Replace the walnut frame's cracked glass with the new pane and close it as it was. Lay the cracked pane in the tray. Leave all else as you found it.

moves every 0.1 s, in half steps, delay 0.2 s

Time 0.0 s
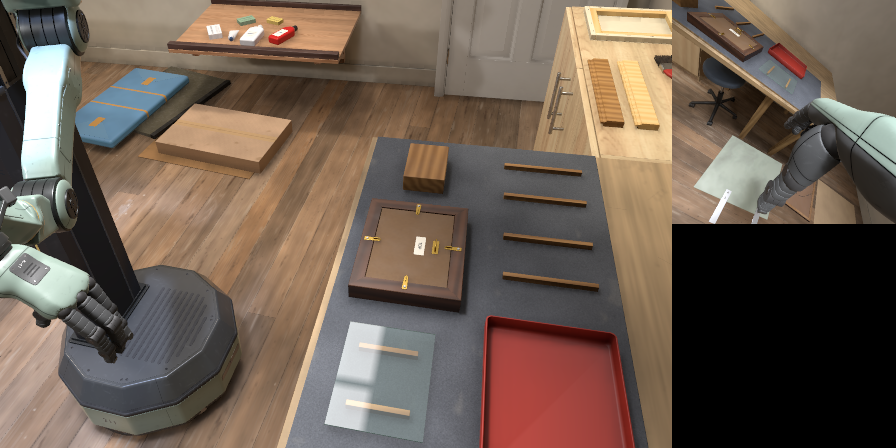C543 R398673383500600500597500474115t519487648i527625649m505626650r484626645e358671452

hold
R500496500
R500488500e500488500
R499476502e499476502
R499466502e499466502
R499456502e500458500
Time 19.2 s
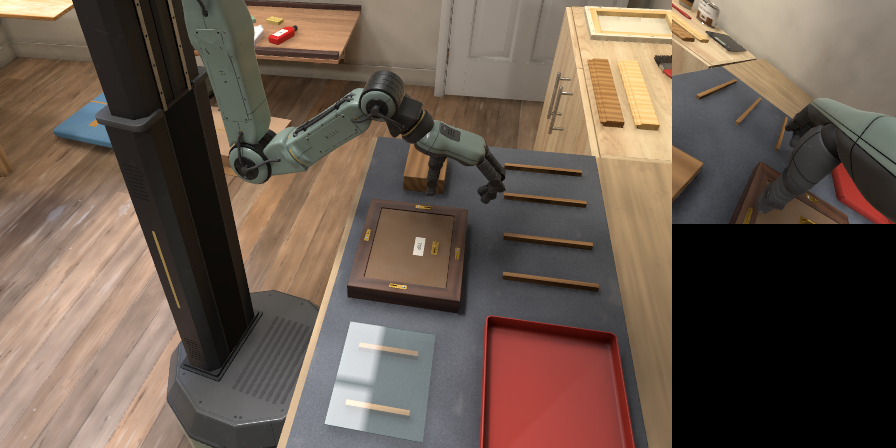C543 R557683472520598496596480479087t520487647i521621650m506564619r485562624e451682504

Rm501497492r501499484
Rm501499494r501500495
hold
R493502501t499508502i499497501r500500499
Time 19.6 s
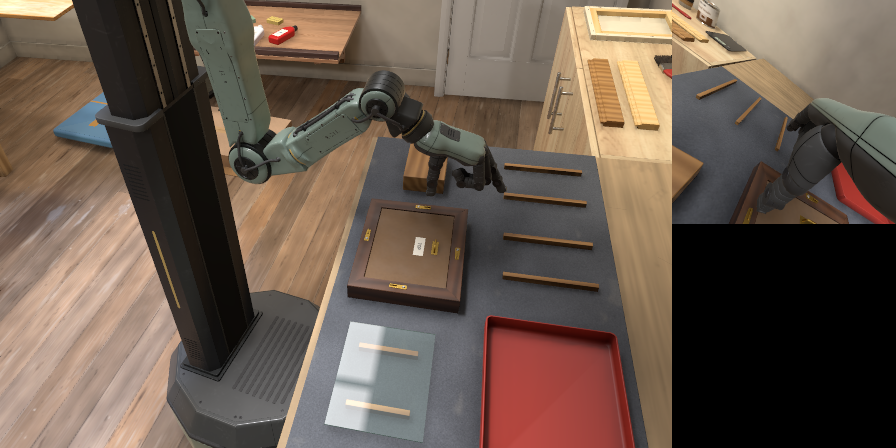C543 R557683472520598496596480479082t520487647i520624649m508552592r487548581e451682504

R474510504501500507500t499512501i499493501
R455518509503502512500t500513501i500491501
R436526512504502517500t500511500i500491500
R431530514505502519500t500510500i500496498
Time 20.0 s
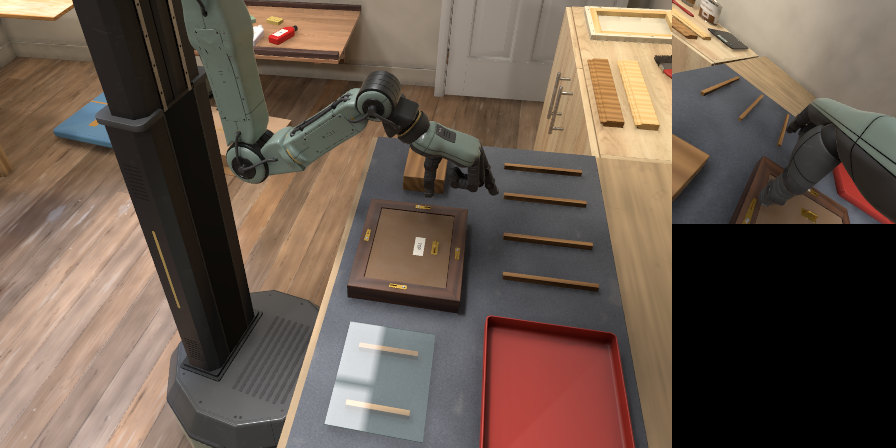C543 R552685473515599497596484478065t520499649i519613652m508552590r487548580e448682505

R440526513504502517500t500509499
R459518508502500512500t500510493i500497499
R481512503501500507500t501512485i500493500
R496506500t501509484i500491495
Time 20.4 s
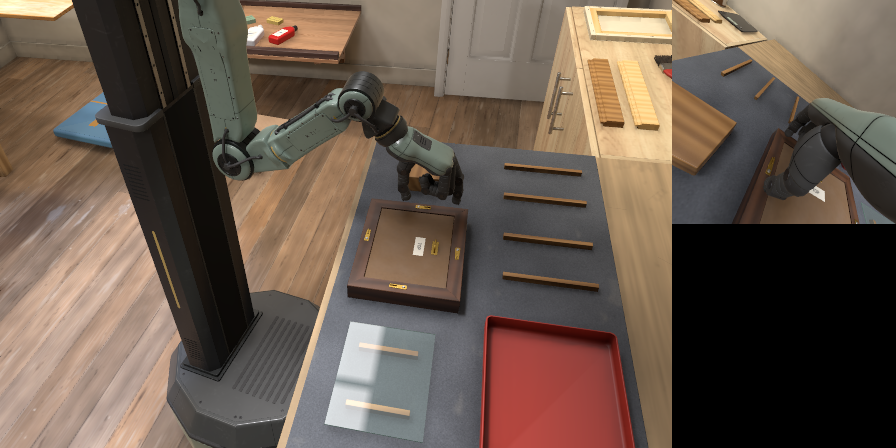C543 R538690476504600499597495477049t520512647i519608650m508552590r487548580e440682508

R500504500i500490490
R500504500t502505494i502491485
R500504500t501504497i503491486
R500504500t501507497i500497501m500500499r500500499
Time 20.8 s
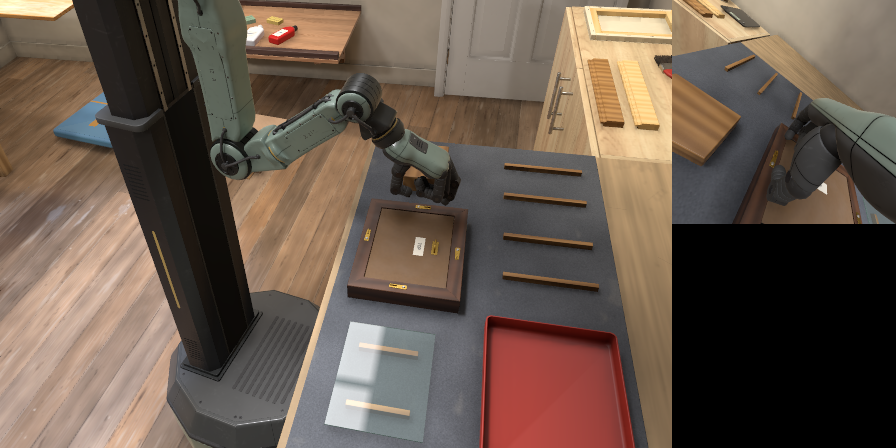C543 R538692476503600499597497476030t522523630i521592636m508552590r487548580e440682508

R500506500t499498500i499503503m499500500r500501500
Rt500499500i501498496r500500501
R500504500t499502502i501493496m500500499r500500499
R500504500t501514498i503484494m501500496r500500496
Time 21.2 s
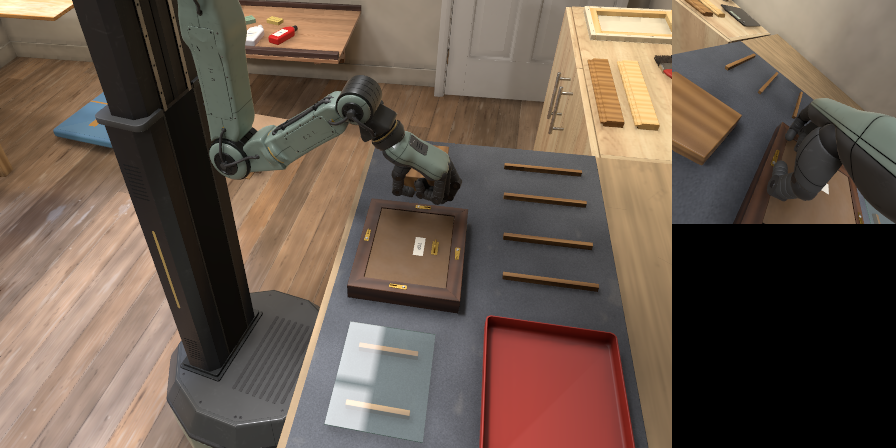C543 R538692476503600499597497476027t522524629i522589633m507552590r487549580e439682508

R500506500t500499500i500502498m501500500r499500500
Rt500499499i500502498m500500502r500500502
R500504500t500492500i499507500
R500504500
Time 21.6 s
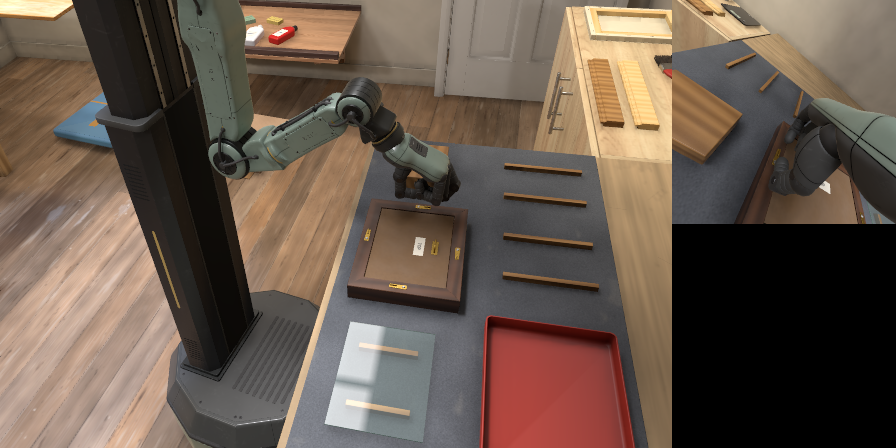C543 R538694476503600499597497476022t522528629i522586631m508552589r486548579e439682509

R500504500t500497500
R500504500
R500504500
R500504500
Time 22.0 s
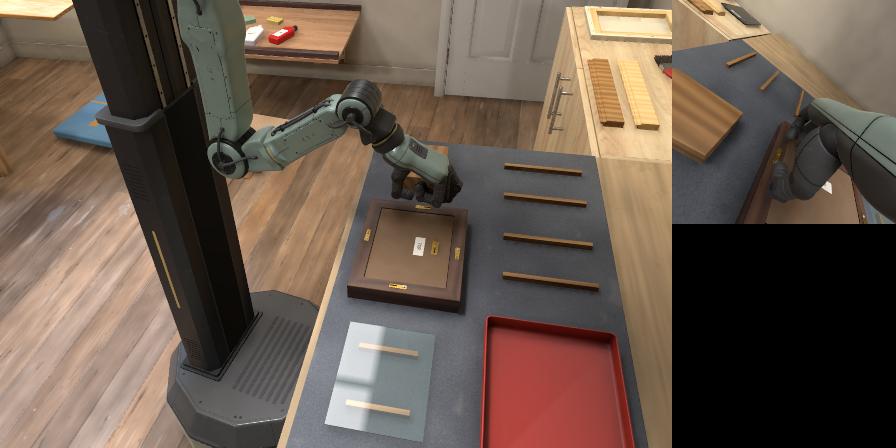C543 R538694476503600499597497476026t522525629i522588631m508552590r487549580e438682509

R500504500
R500504500
hold
hold
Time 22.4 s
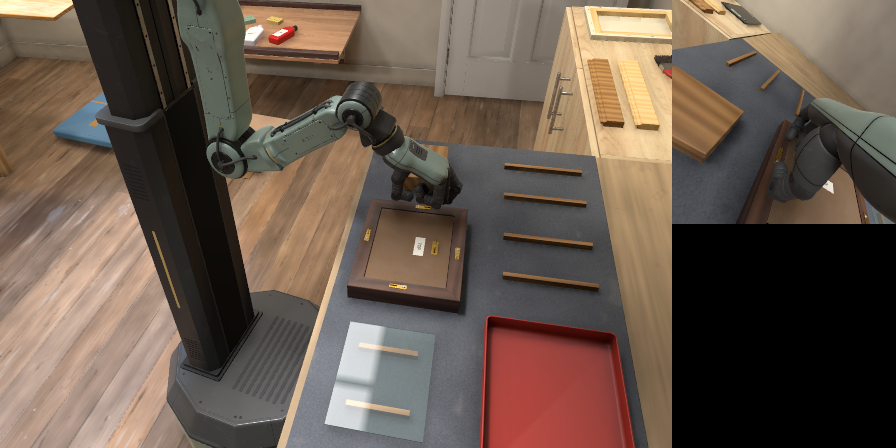C543 R538695476503600499597497476027t522525629i522588631m508552590r487549580e438682509

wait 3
R500510500
R499520497
R498520499
R500514500
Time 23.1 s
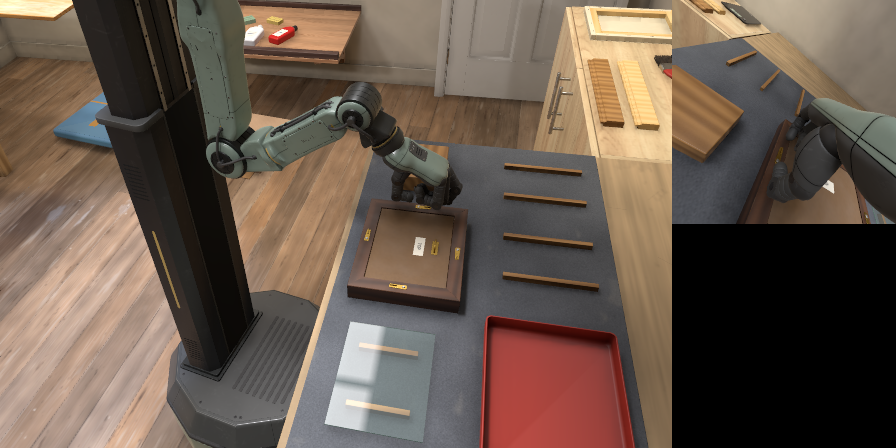C543 R538697476503600499597497477027t522525629i522588631m508552590r487549580e436682510

R500506500
hold
Rt500502500i500498500
Rt501505500i501495500
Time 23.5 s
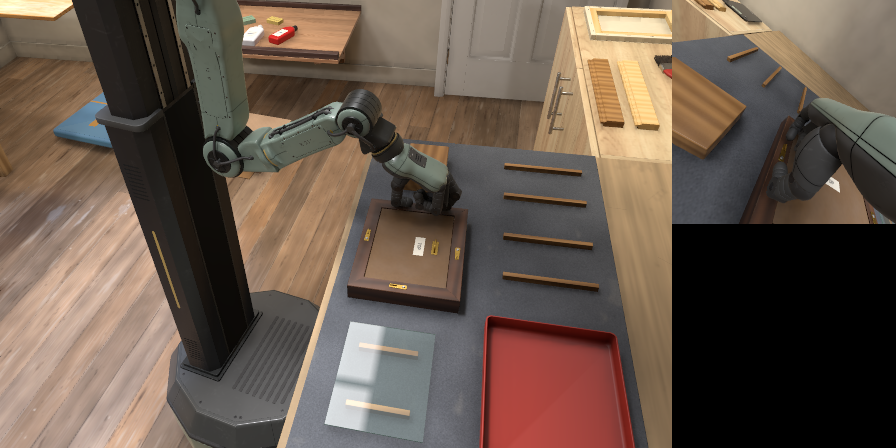C543 R538699476503600499597497477026t522525628i522588630m508552590r487549580e436682510

hold
Rt500504500i500495500
Ri500495500
Rt500502500i501495500
Rt500502500i501495500
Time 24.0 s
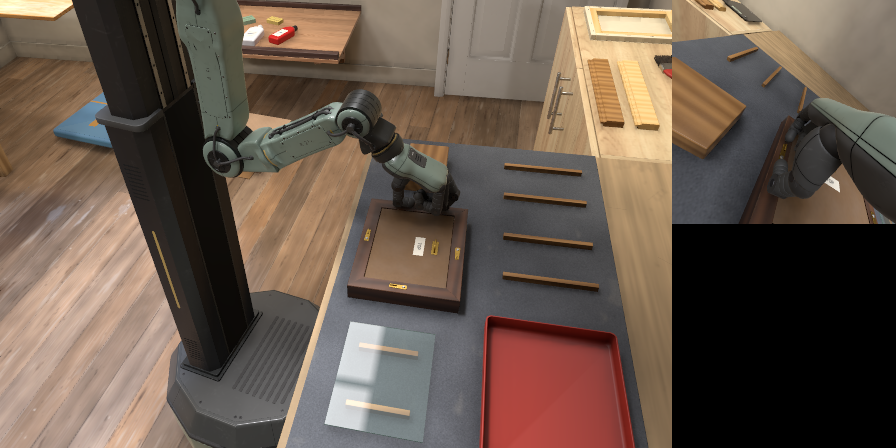C543 R538699476503600499597497477019t522529628i523582630m508552590r487549580e436682510

Rt500503500i500496500
Rt500504500i500501500
Rt500502500
Rt501504499i501495498m500500498r500500499
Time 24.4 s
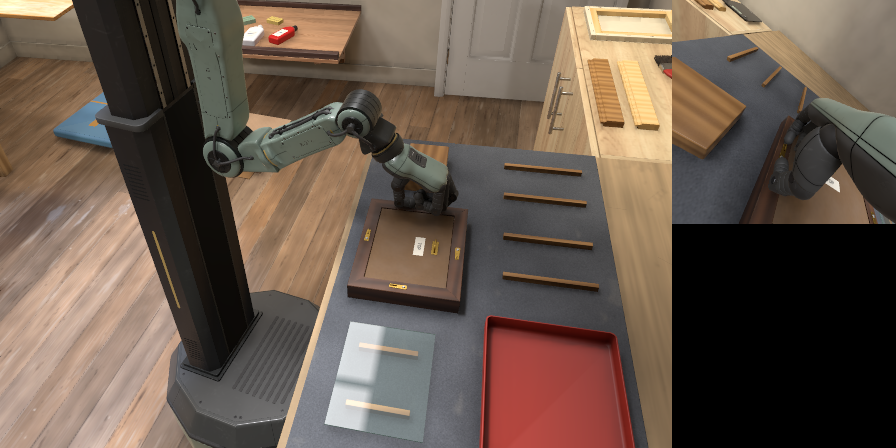C543 R538699476503600499597497477014t522532628i523578630m508552590r487549580e436682510

Rt501508497i502488496m500499496r500500496
Rt501513495i502484494
Rm500500496r500500496
Rt501514494i503484493m500500496r500500497
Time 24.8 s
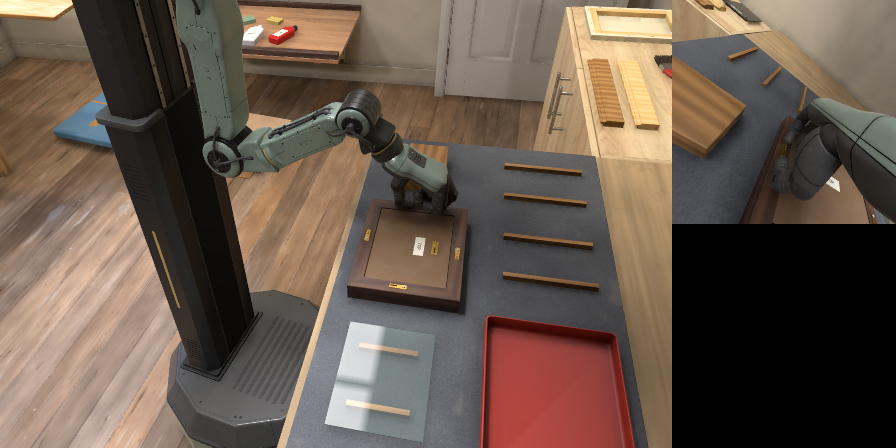C543 R538699476503600499597497476013t522533629i524578630m508552587r487549577e436682510

Rm500500496r500500497
R500504500m500500496r500500497
Rm500500496r500501497
R500502500
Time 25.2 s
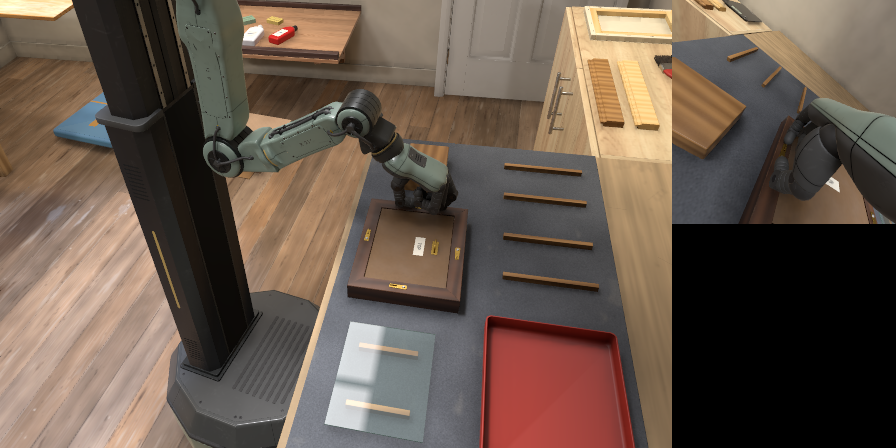C543 R538699476503600499597497476013t522533629i524578631m508552582r487549573e436682510

R500498500503500499500m500501497r500501497
R500490500506500496500
R499478502509500495500m500501498r500501498
R500468504511500496500i502485493m500501498r500501498
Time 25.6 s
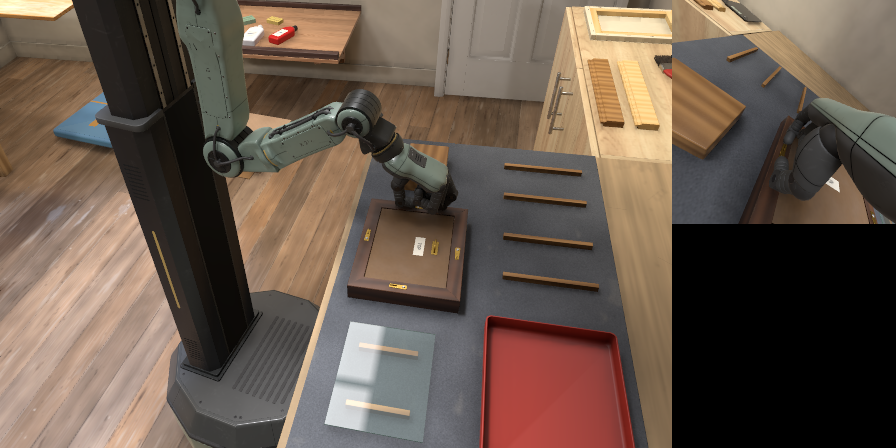C543 R538699476504600501597497476013t522533629i524577631m508553577r487550569e436682510

R503458512515500496500i502485492r500502499
R508456523519500495500t502515493
R512458538519500495500
R513464551517498496500
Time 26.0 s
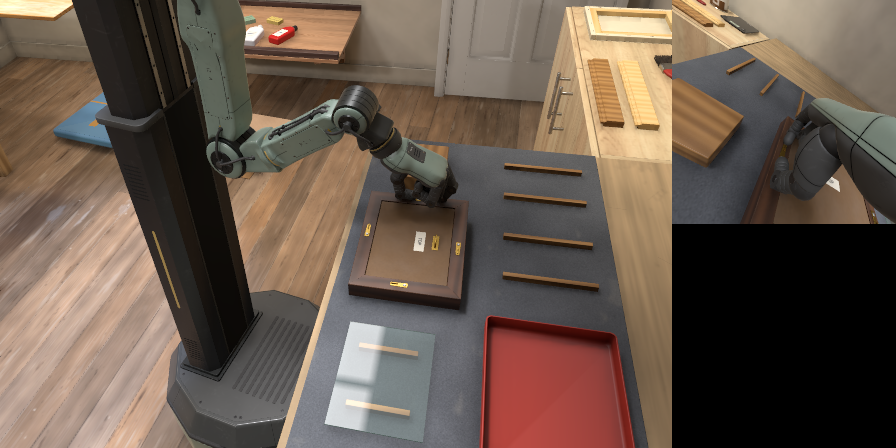C543 R538692478507599511597496476014t522533629i523577632m508554575r487552567e440682508

R515470561515498496500
R517476566511498496500
R517482575508498497500
R518488580
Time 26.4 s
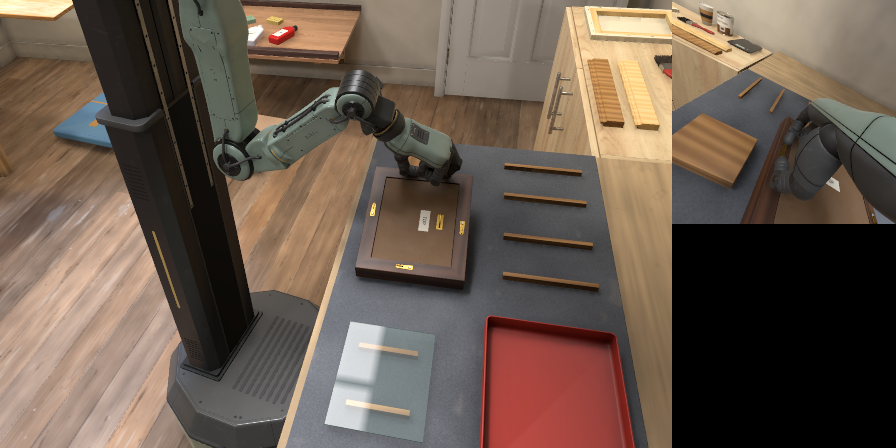C543 R541685490510597523597496476013t522533629i523578632m508554575r487552568e441682507

R519492582503498497500
R519492582503498497500
R517486581506498496500
R514480578511498496500
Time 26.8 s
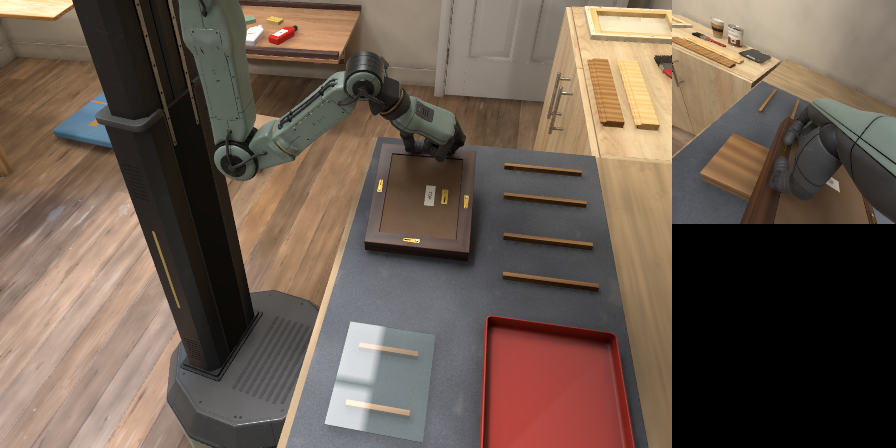C543 R546683508510596526597495477013t522533629i523578632m508554575r487552568e442682507

R513474571515498496500
R512474564512498497500
R510488557505498498500
R508510547496498500500
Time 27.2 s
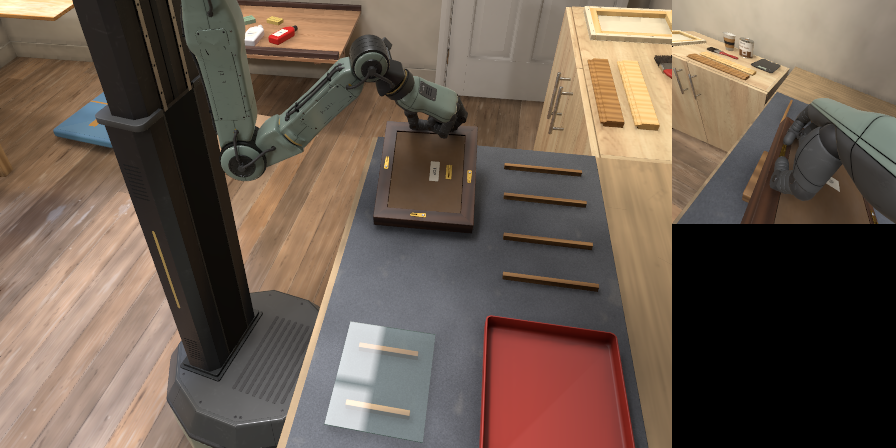C543 R549679525513593533597495478013t522533629i523577631m508554575r487552568e445682507

R506532537484498502500
R504542530477498503500
R504544526474500504500
R504542521477500503500
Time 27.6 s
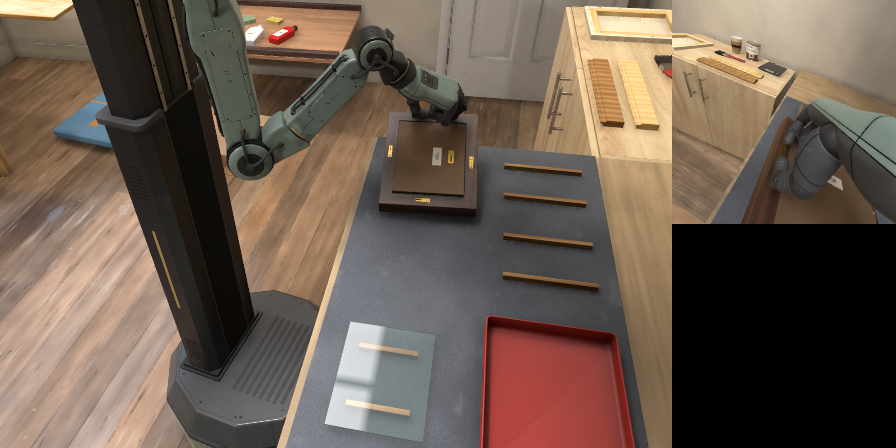C543 R551684535511596524598494480013t522533629i523577631m508554575r487552568e446682508

R502538516481500503500
R502532512484500502500
R500528509484500502500
R500526509487500501500
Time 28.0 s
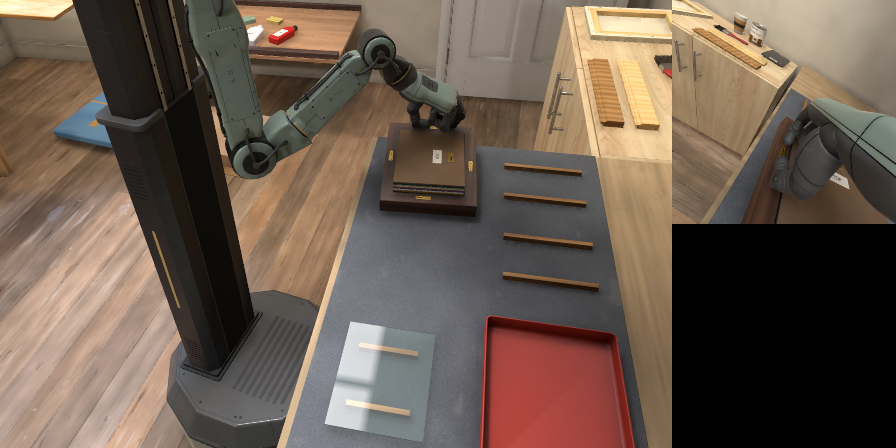C543 R552692538509599510598494481013t522533629i523577631m508554575r487552568e447682509

R499522506491500500500
R501514503493500501500
R500510500
hold
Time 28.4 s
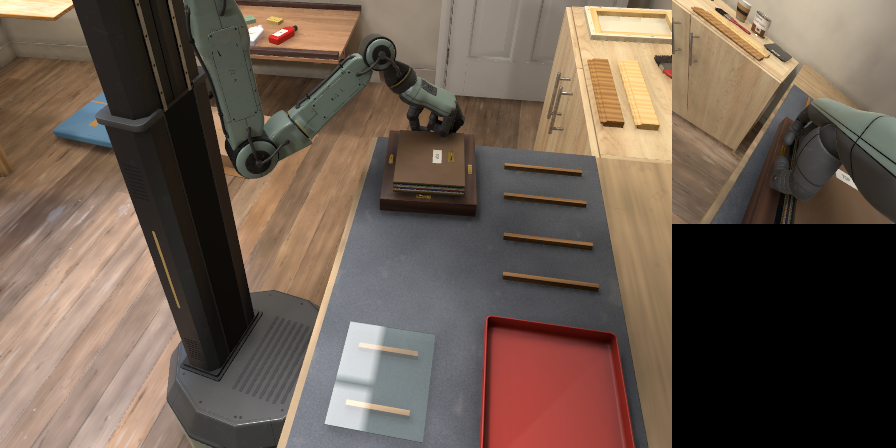C543 R552697539508600501598492481013t522534629i523577631m508554575r487552568e447682509

hold
hold
Rt501509496i502490495
Rt500502499i500497499
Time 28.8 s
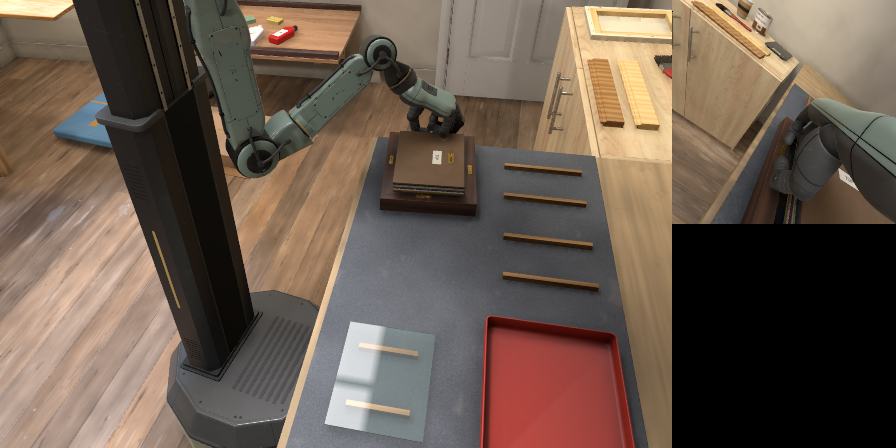C543 R552698539507600500598493482013t522534629i523577631m508554575r487552568e447682509

Rt500499500i500501500
hold
Rt500498500i500502500
Rt500498500i500502500
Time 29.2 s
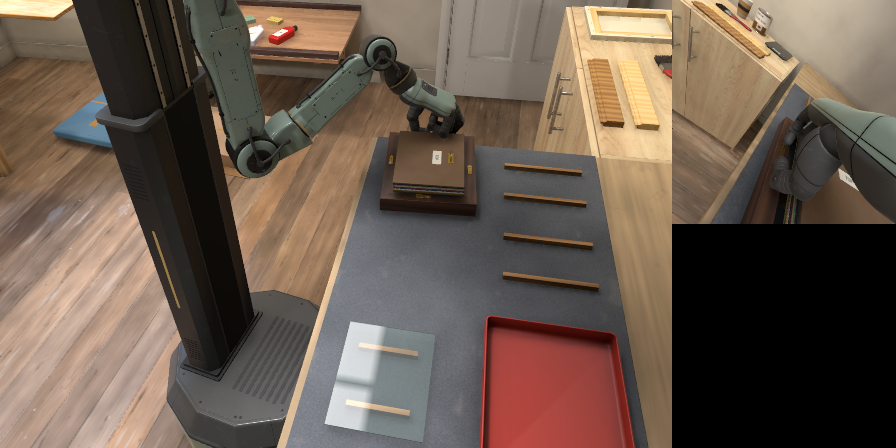C543 R552698539507600500598493482013t522533629i523577631m508554575r487552568e447682509

Rt500496500i499504500
Rt500497500
Rt500499500
Ri500501500
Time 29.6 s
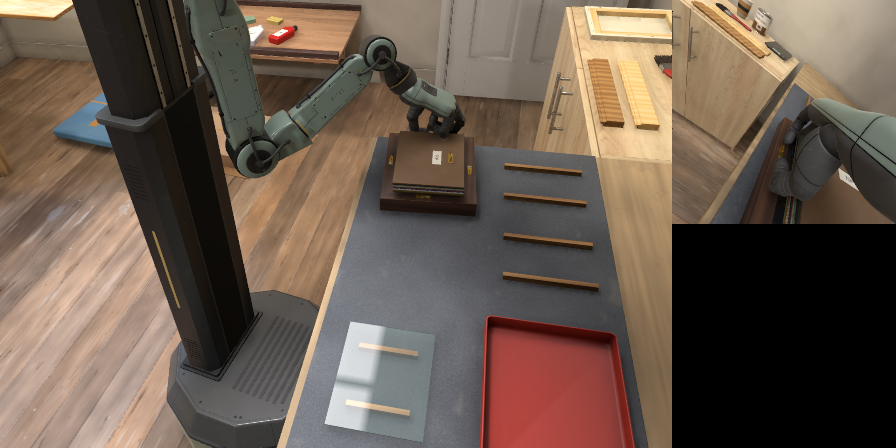C543 R552698539507600500598493482019t522529629i523581631m508554575r487552568e447682509

R500500500t500499500i500503500m500500502r500499502
R500494500t500498500i500504499m500499507r500497505
R499484502t500499500i500502499r500498505
R502470505t500497499i499502499m500499512r500498509
R502462510t500498500m500500508
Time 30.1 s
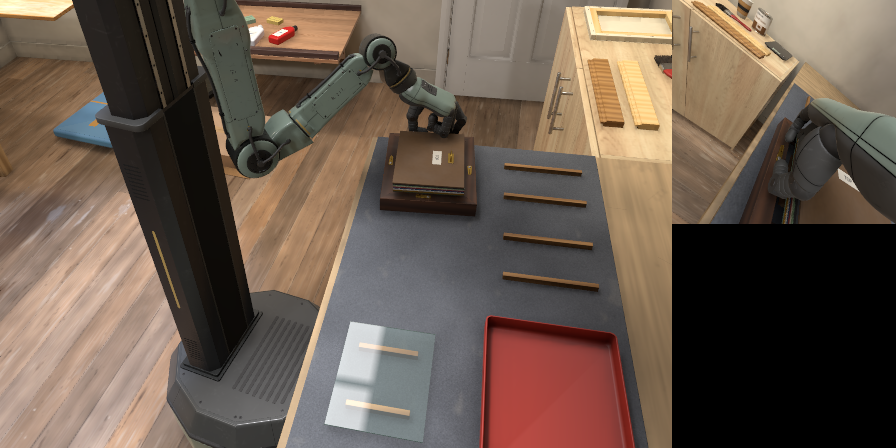C543 R552696539507600500598493481022t522528629i523585631m508553581r487550572e448682509

R502462512t500497500i500503500
R502466510r500500502
R500482504i500501500m500500501
hold
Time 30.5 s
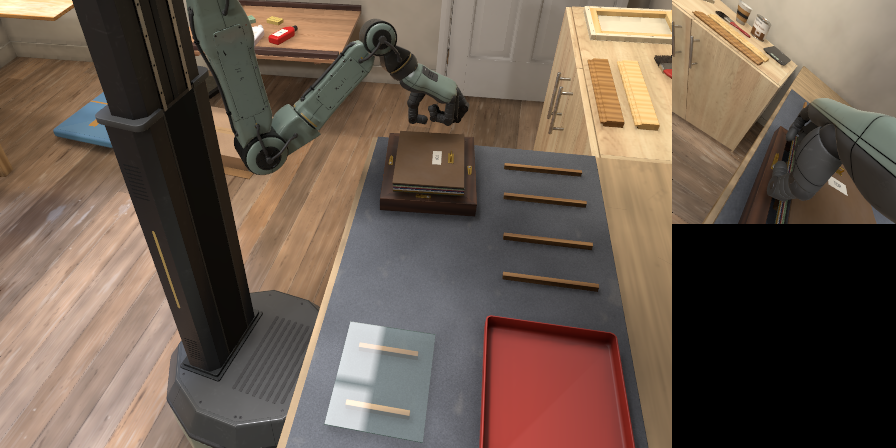C543 R552688542507600500598493481026t522525629i522588630m508553589r487549579e453681512

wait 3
Ri500501500
Rt500492508i499513505m499503509r500500503
Rt500473516i500536506m498522533r499504521
Rt499454511i503548502m497565544r496538550
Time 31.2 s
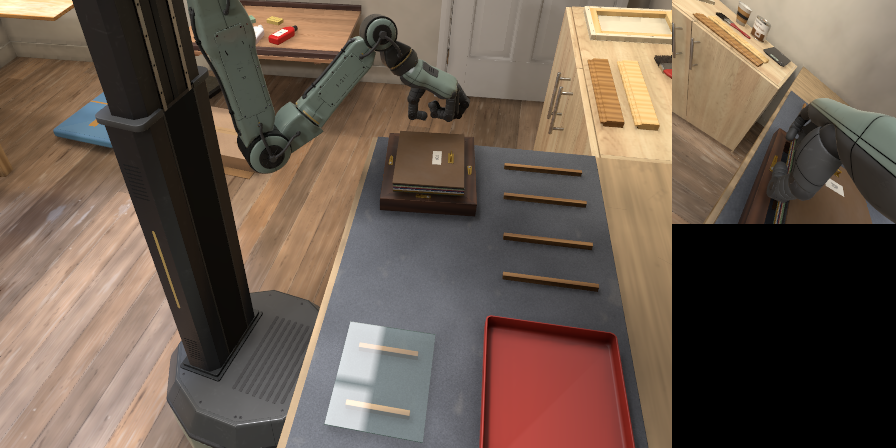C543 R552688542507600500598493481037t522520634i521597634m507554596r487548582e453681512

Rt495444490i506548491m498586526r495583547
Rt495460483i505531489m499577501r495594518
Rt498480485r502562494
Rt502493493i501505497m501516494r503524491
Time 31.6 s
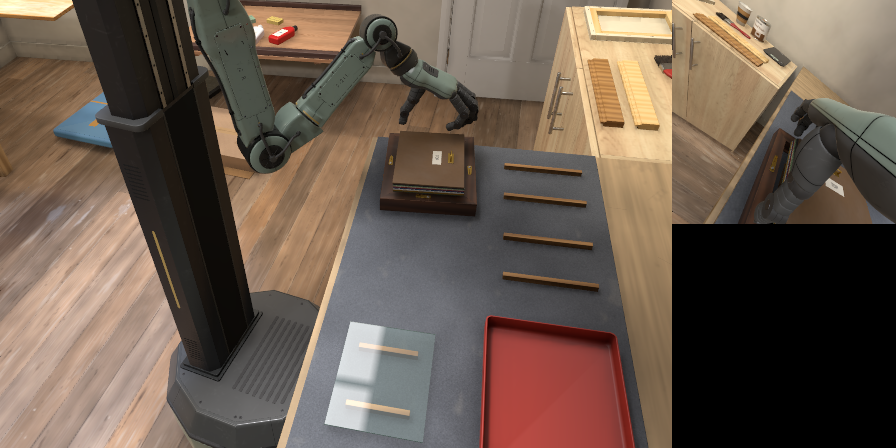C543 R552688542507600500598493481115t517460631i527653628m505647631r481638632e453681512

Rt502498497r502512493
Rt501499498
R500492491t500505503i500497504m500496504r500501501
R495482476499498502500t500502501i500498501m500499500
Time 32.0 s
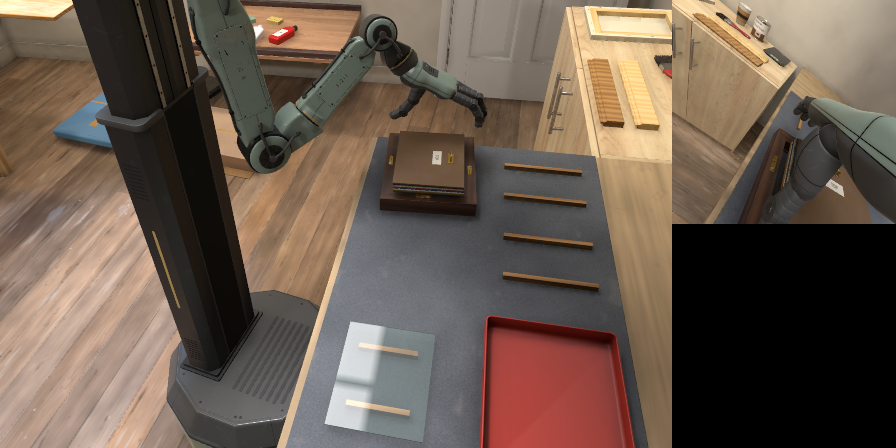C543 R552687542507600500598493482115t519456626i527655626m506655627r484655623e453681512

R489480450498496504500t500509506i500494503m500497501r500494506
R481490422498496506500t500502501i500497503m500498503r500498501
R478498405496494505500t500503504i500498503m500497504r500496503
R478502401496494505500t500502504i500498503m500496504r500497503
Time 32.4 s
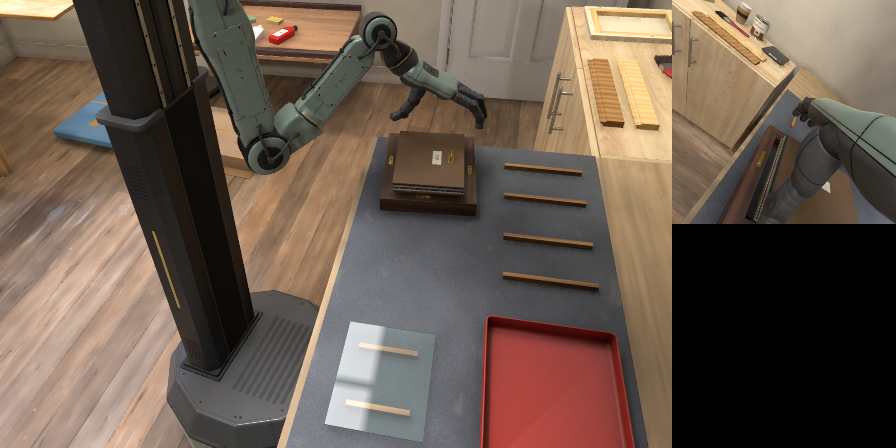C543 R550684531505600499599495484115t519463630i527650630m506652630r484650628e452681510

R480508415496496505500t500503504i500499501m500499501
R487514440496498505500t500510505i500493504m500496502
R494512465497498503500t500500501i500497502m500498502
R497506486t500504502i500497502m500498501
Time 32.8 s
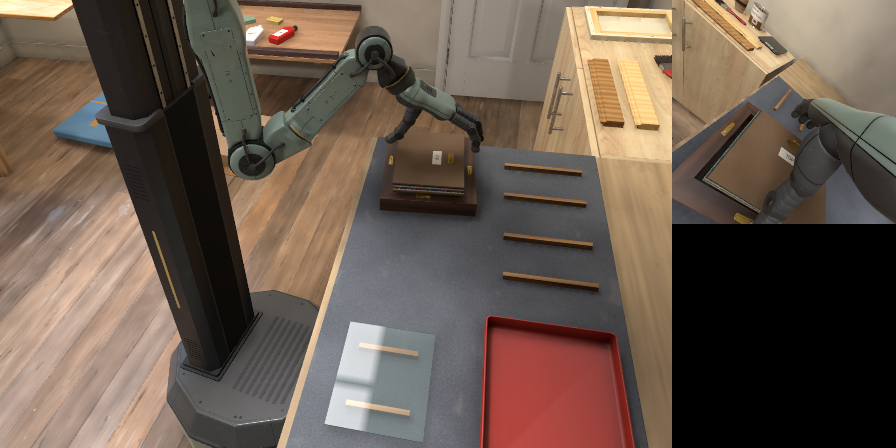C543 R545686513502600497599498488115t519467635i527647633m506649633r484647631e446682507

Rt500495498i500502500m500500501
Rt500500499i500500501m500499500
Rt500508505i500495503m500496502
Rt500498500i501500500m500500501
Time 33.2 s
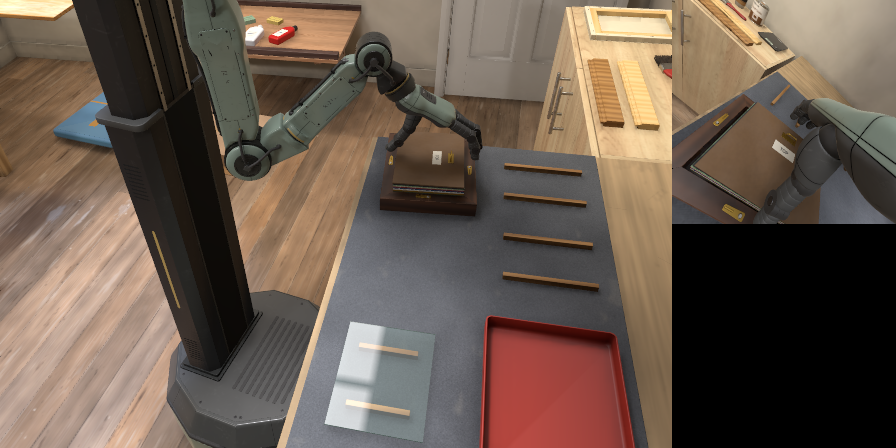C543 R545687511501600496599499488115t520467635i527646635m506647635r484647631e445682507

Rt500496498i500502499
hold
hold
R499510497500502500500
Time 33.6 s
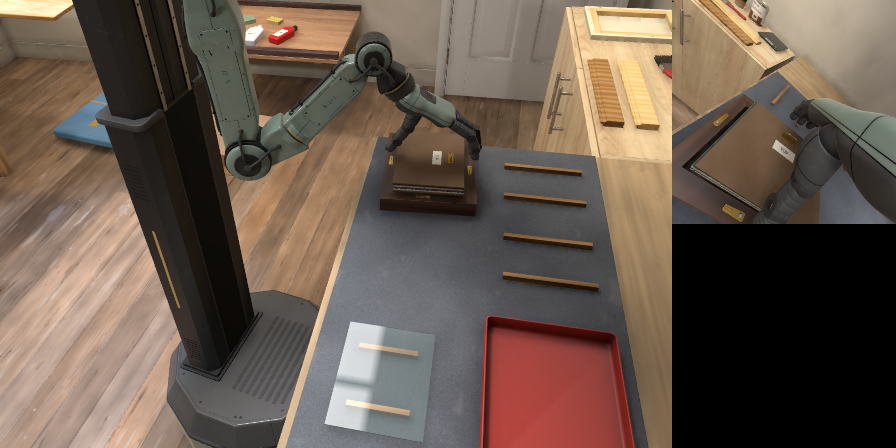C543 R545687511501600496599499488115t520466635i527646635m506647636r484647631e445682507

R499520493500504500500
R498524495
R501520498
R500512500
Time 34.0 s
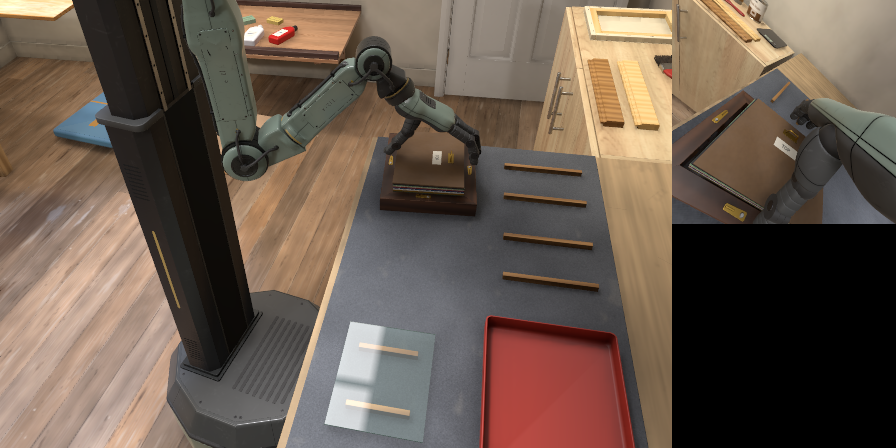C543 R545690510501600496599499486115t519465635i527646635m506647636r484647631e443682507

hold
R500500500
Rt500501501i500498502m500498502r500498502
Rt500505503i500494505m500494505r500494504
Rt500508505i500491507m500491507r500491507
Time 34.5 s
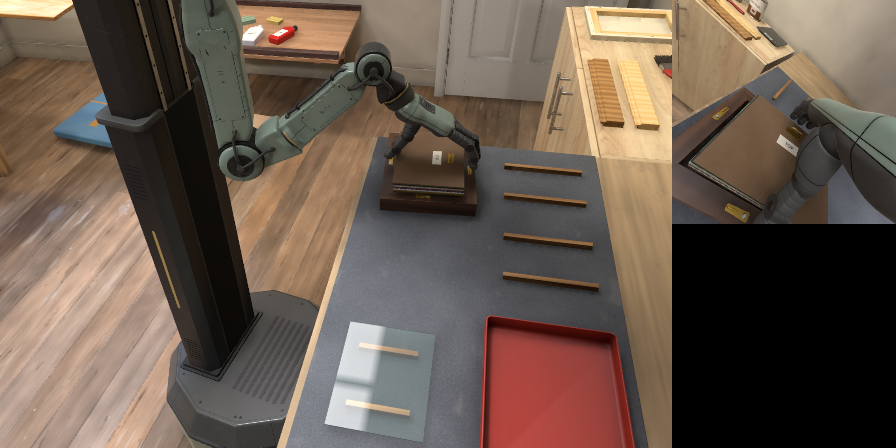C543 R545692510501600496599499487115t519466635i527646635m506646636r484647632e442682507

Rt500510506i500489507m500489507r500490507
Rt500504503i500493504m500494504r500490507
Rt500495497i500497501m500499500r500495503
Rt500508503i500491503m500496500r500498501
